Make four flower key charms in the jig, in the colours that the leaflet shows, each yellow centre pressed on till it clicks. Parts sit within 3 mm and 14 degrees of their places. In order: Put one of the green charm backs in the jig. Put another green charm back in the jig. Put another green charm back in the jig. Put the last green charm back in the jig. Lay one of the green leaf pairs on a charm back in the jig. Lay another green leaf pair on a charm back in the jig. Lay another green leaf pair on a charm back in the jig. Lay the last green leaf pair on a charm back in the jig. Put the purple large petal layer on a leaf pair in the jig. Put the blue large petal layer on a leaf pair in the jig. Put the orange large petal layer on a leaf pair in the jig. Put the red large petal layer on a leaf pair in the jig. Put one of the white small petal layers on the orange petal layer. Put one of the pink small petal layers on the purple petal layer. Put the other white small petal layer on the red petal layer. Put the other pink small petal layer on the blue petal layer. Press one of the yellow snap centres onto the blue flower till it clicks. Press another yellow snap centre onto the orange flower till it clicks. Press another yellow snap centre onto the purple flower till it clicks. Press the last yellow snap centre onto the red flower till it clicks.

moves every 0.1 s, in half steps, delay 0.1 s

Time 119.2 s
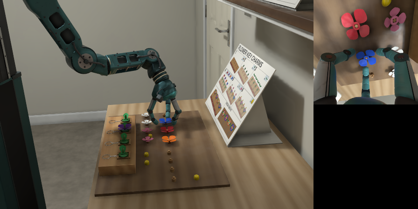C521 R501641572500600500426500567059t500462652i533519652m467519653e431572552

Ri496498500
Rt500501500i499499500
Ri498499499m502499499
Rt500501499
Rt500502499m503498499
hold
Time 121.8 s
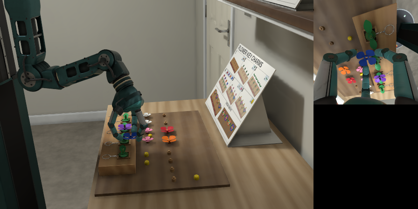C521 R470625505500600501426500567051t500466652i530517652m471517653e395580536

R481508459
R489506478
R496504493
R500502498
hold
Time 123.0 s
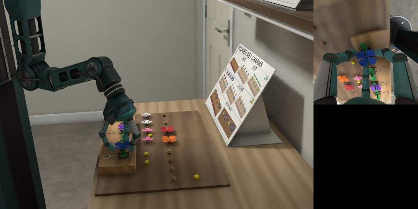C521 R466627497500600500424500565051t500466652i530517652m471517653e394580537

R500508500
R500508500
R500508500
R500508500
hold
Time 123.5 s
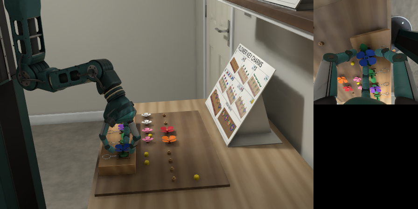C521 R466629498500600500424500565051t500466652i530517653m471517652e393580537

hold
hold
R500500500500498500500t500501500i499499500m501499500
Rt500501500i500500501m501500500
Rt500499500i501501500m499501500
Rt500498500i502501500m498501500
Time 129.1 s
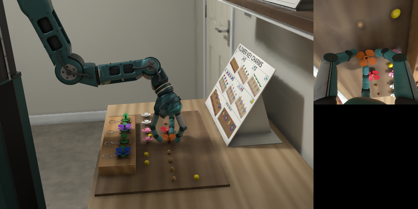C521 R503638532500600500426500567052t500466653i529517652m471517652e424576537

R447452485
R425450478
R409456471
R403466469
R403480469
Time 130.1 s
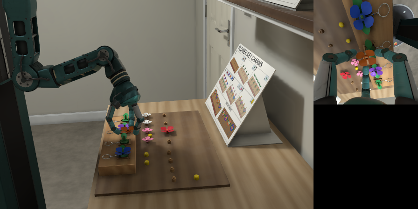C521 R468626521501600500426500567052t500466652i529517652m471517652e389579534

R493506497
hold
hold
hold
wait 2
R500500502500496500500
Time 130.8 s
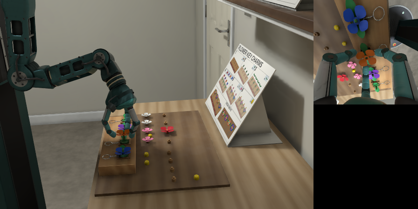C521 R465627520500600500426500567052t500466652i530517652m471517652e387579534

R500502502500492500500
R498504502500492500500
R498506500
R500508500
R500508500
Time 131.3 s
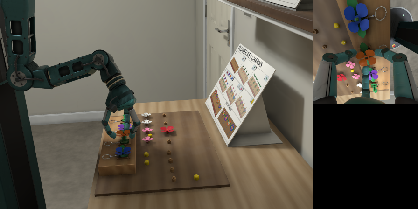C521 R465628520500600500423500564052t500466652i530517652m471517652e386579534

R500508500
R500508500m502498499
Rm502498499
Rm501499500
Rm501499500
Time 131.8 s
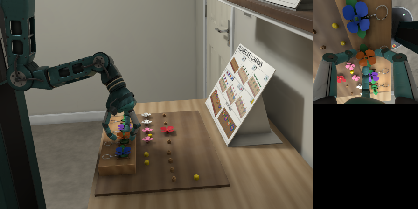C521 R465630520500600500423500564052t500466652i530517653m471517652e386579534

Rm501499500
hold
Rt500501500i499500500m500499500
Rt500499500i501500500m499500500
Rt500498500i501501500m499501500
Rt500497500i502501500m498501500
Rt500497500i503502500m497502500
hold
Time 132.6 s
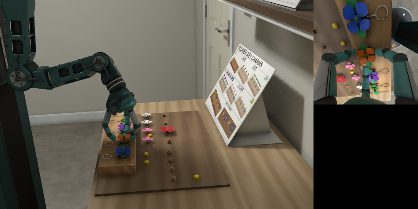C521 R465630520500600500423500564057t500463652i532518653m469518653e386579534

hold
hold
R500498500
R502494500
R508484506
R518478516
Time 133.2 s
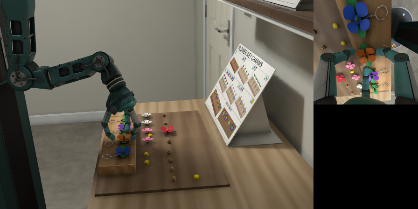C521 R466628521500600500423500564060t500462652i533519653m467519653e387579534

R538476532500502500500
R558480548
R573486561500502502500
R581496570500502502500
R584508571500504500500
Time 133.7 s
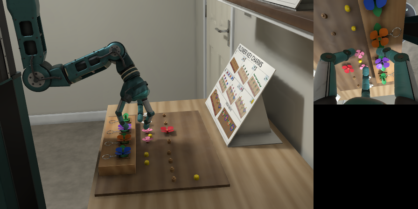C521 R481624533500600500424500565060t500462652i533519653m467519653e404580535

R581520570
R574530565
R567536559502502500500
R553538545
R538534532
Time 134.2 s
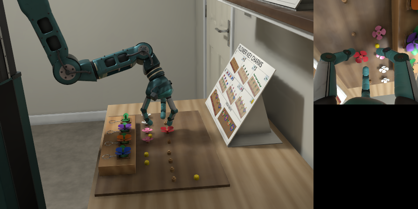C521 R498631548499600500426500567060t500462652i533519653m467519653e420577540

R522522518
R510510508
R502504502
hold
R500500500
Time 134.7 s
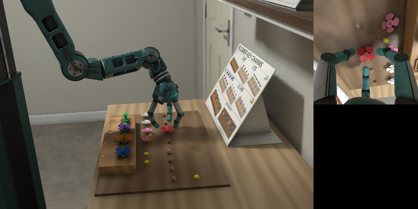C521 R502635552500600500426500567060t500462652i533519653m467519653e426575543

hold
hold
R500506500
R500514500
R500520500
R502522500
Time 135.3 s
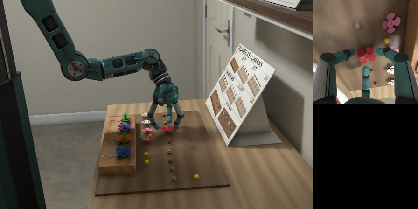C521 R502638552500600500426500567060t500462652i533519653m467519653e426575543

R500520500500502500500
R500514500
hold
R500502500
hold
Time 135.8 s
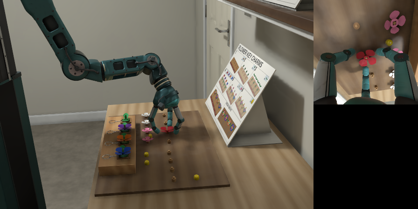C521 R502641552500600500426500568060t500462652i533519653m467519653e427575543

hold
Rt500504500i495497500m505497500
hold
Rt500504500
Rt500501500
Ri498499499m502499499
hold
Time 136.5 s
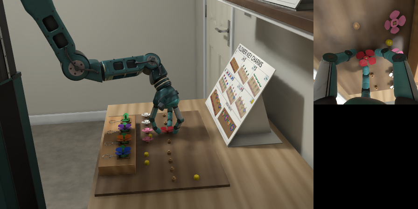C521 R502641552500600500426500568052t500465652i530517653m471517653e427575543

hold
Rt500501500
hold
R500496500
R500488500
R498476500
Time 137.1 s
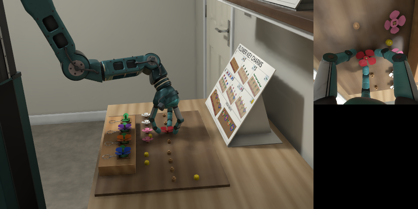C521 R502641552500600500426500568052t500465652i529517652m471517652e427575543

R484466504
R464456512
R439454520m501499500
R416454529
R401462535i499499500m501499500
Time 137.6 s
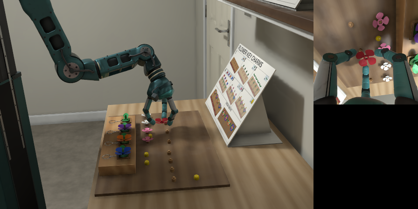C521 R493630555500600500426500568052t500465652i529517652m471517652e417578541

R397472535
R403484532
R412496530
R430504524
R451510517m501499500
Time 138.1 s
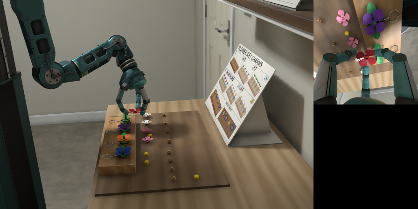C521 R469625563501600500426501568052t500465652i529517652m471517652e402580536

R472510510m501499500
R487508505m501499500
Rm501498499
hold
R500500500
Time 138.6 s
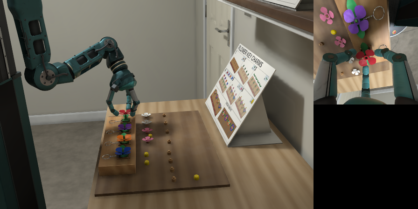C521 R463627565500600500426500568052t500465652i529517652m471517652e401580535

Rm501499500
hold
hold
R500502502498500498500
R499502504496500499500
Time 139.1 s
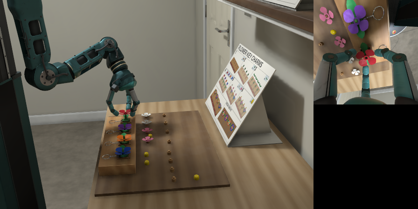C521 R463627565500600500426500568052t500465652i529517652m471517652e401580535

R498504502496498499500m501499500
R500506502m501499500
R500508500m501499500
R500508500m501499499
R500508500m501498499
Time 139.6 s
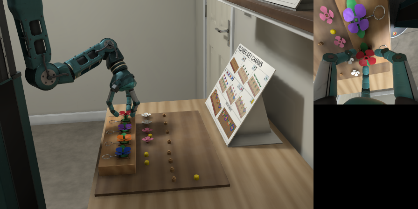C521 R463628565501600498426502567052t500465652i529517652m471517653e401580535

R500508500
Rm501499500
hold
hold
Ri500499500m500499500
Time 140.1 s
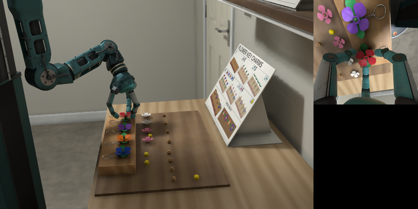C521 R463630565501600498426502567052t500465652i529517652m471517652e401580535

Rt500499500
Ri501501500m499500500
Rt500498500i502501500m498501500
Rt500497500i503502500m497501500
Ri503502500m497502500
hold
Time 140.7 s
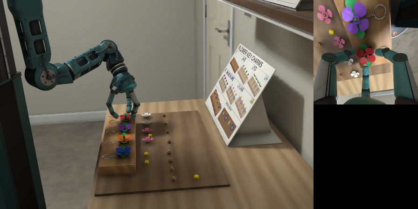C521 R463630565501600498426502567057t500462652i532518653m469518653e401580535

Rm498501500
R500498500
R500496500
R503492503
R507486511500498500500
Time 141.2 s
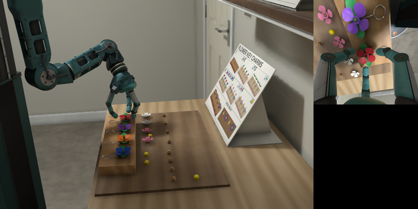C521 R463629565501600498426502567060t500461652i533519653m467519653e401580535

R518482527500492500500
R533484548500486500500
R545494566502482502500
R552508578502478502500
R554522576502478502500
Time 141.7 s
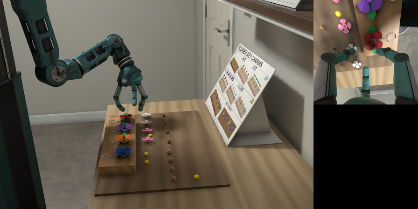C521 R472627579500600499418501557060t500461652i533519653m467519653e410579544

R548532569502480500500
R537536553502484500500
R525534537502490500500
R515526521502494500500
R507514511
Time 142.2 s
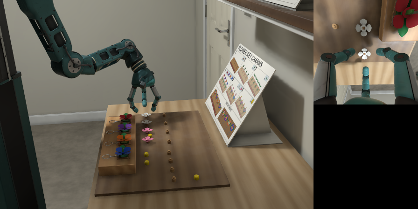C521 R481635591499600499412500547061t500461652i533519653m467519653e419575553

R500508502
R500502500
hold
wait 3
R500502500t500505500i495497500m505497500
hold
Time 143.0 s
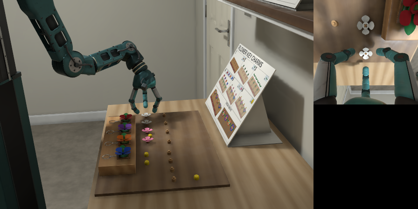C521 R481636592500600500411500546059t500462652i533519653m467519653e419575553

R500504500t500505500
R500508500t500505500i496498500m504498500
R500514500t500504499i495497499m504497499
R500516500t500502500i498499500m502499500
R500516500t500502499i496498499m503498499
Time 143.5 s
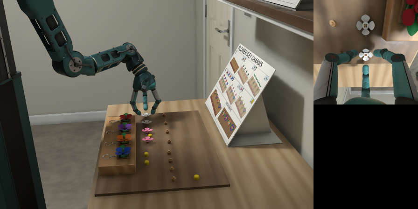C521 R481638592500600500411500546044t500469652i526515652m474515652e419575553

R500516500t500500501i501500500m500500501
R500514500
R500510500m499501500
hold
hold
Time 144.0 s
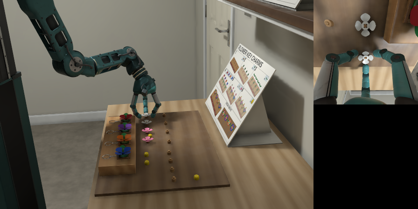C521 R481641592500600500411500546044t500469653i526515652m474515652e419575554

hold
Rt500506499i496498500m504498500
hold
Rt500506499
Rt500504500i496498500m504498500
Rt500501500i498499500m501499500
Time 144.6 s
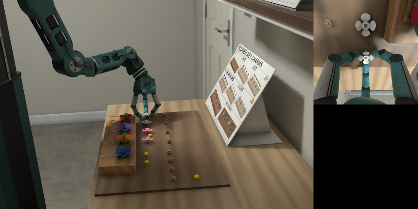C521 R481641592500600500411500546036t500475652i523514652m477513652e419575554

Ri497499499m502499499
R500500500t500501499
hold
R500498500
R500494500
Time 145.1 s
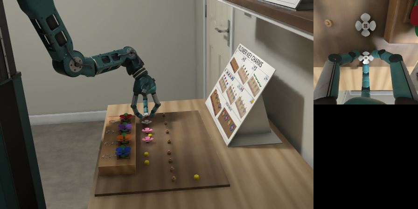C521 R481641592500600500411500546035t500475652i523513652m478513652e419575554

R500486498
R499474494
R495460479
R490450455
R483446426
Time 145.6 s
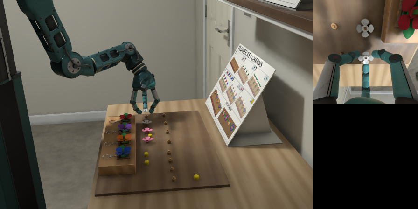C521 R480633587500600500411500546035t500475652i523513652m477513652e417577550

R476448403
R473456389
R472468385
R474482385
R474492385
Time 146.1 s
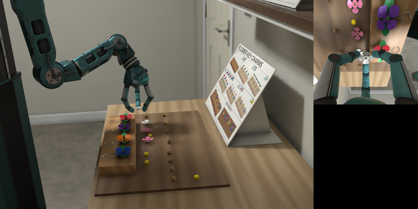C521 R474623560500600500411500546035t500475652i523513652m477513652e403580536

R475498387
R473500387
R473504391
R474510395
R480516410
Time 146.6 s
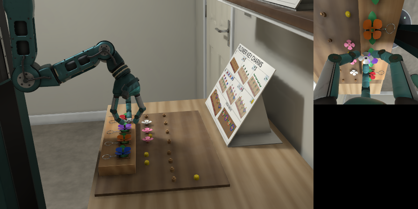C521 R468624534499600500411499546035t500475652i523513652m477513652e390579532

R485518432
R490516455
R494512475
R497508488
hold
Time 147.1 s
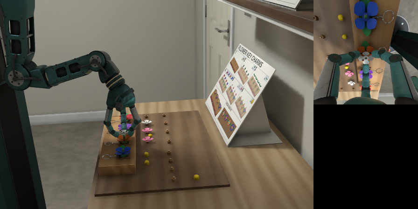C521 R465628521500600500411500546035t500475652i523513652m477513652e384579535

R500500500500500498500
hold
hold
hold
R502500500498494502500
R502502502497490505500
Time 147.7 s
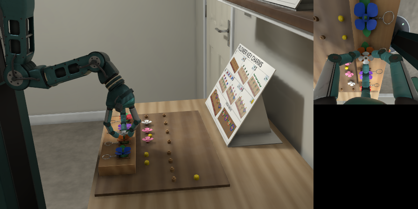C521 R465628521500600500411501546035t500475652i523513652m477513652e384578535

R502504502499492504500
R500504502500496502500
R500506500i499499499m501498499
R500506500i499499499m501498499
R500506500i499499499m501498500
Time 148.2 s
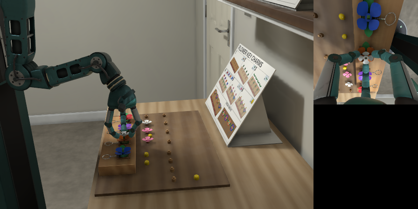C521 R465629521498600499409499541035t500475652i523513652m477513652e385579535

R500506500
Rm501498500
Ri499498500m501498500
Rm501498500
Rm501498499
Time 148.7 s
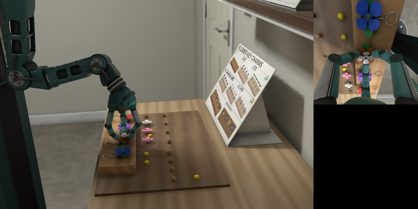C521 R465630521498600499409499541035t500475652i523513652m477513652e385579535

Rm501499499
Rt500501500i500499500m500499500
Rt500499500i501500500m499500500
Rt500498500i501501500m499501500
Rt500497500i502501500m498501500
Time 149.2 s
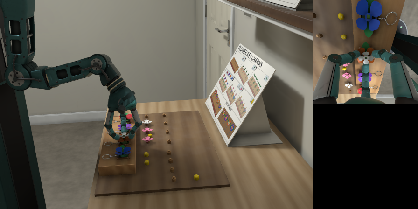C521 R465630521498600499409499541036t500474652i523514652m477513652e385579535

Rt500497500i503502500m497502500
Rt500497500i502501500
hold
hold
R500498500
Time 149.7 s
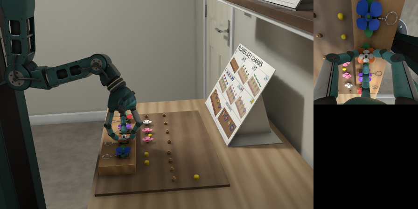C521 R465630521498600499409499541043t500470652i526515652m474515652e385579535

R500494500
R505486503500498500500
R512478508500496500500
R527476521500492500500
R547482535502486498500
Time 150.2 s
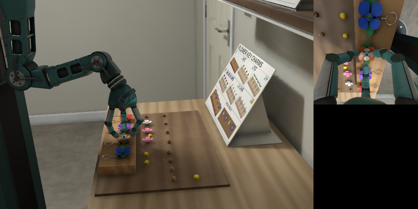C521 R467626522498600499408499540044t500470652i526515652m474515652e387579535

R560498546502482498500
R564514549502480500500
R559530544502482500500
R547540535502484498500
R528540522502490498500
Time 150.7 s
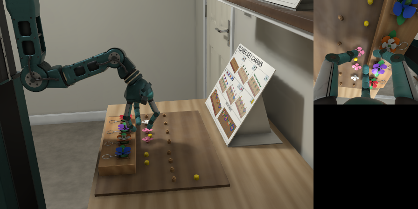C521 R480628532499600499404499526044t500470652i526515652m474515652e398580534

R515534513
R505522505
R502512502
R500504500500498500500
hold
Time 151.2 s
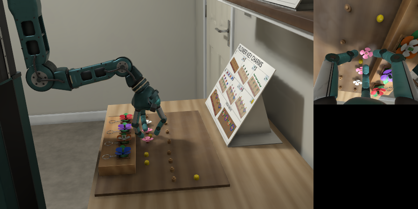C521 R484635536500600500402500522044t500470652i526515652m474515652e401580534

hold
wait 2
R500508500t500502499i498499499m503499499
R500516500t500503499i496497498m504497498
R500522500t500501500i498499500m502499500
R500524500t500502500i497498500m503498500
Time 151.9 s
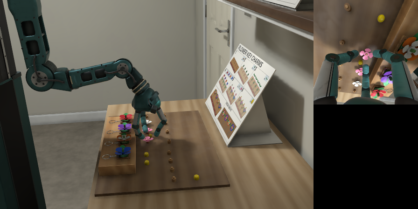C521 R484638536500600500402500521038t500472651i524514651m476514651e401580534

R500520500i498499500m502499500
R500514500t500499501i502501501m499501501
hold
hold
hold
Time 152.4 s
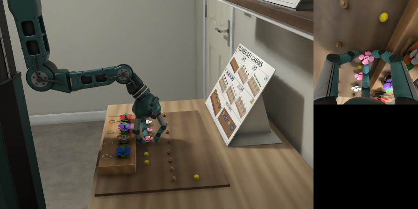C521 R484641536500600500402500521039t500472652i524514652m476514652e402580534

Rt500505500i496497500m505497500
Rm505497500
Rt500506500i495497500
Rt500502499i498499499m502499499
Ri497498498m503498498
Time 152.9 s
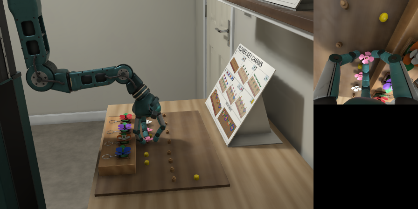C521 R484641536500600500402500521033t500475653i522513653m478512653e401580534

hold
Rt500502499
Ri498499499
hold
R500496500
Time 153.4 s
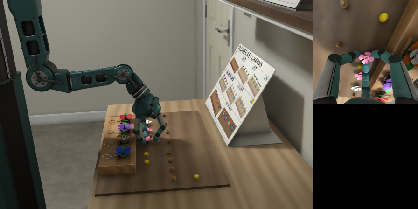C521 R484641536500600500402500521033t500475652i522513652m479512652e401580534

R500488500
R500476500
R496466501
R492456502
R477452509
